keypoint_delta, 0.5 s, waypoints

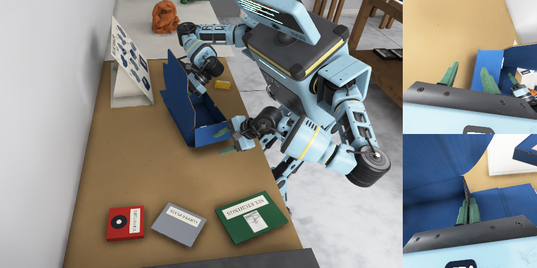R -70 794 1135, -70 65 -30, -40 0 92, 3. L 91 741 800, -65 72 24, -31 -54 78, 52. Base. Camera 841, 2 66 75, 100 -3 0

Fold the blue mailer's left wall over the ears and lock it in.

R499508500502500496498500504 L483504549500502498501501498 B500500500
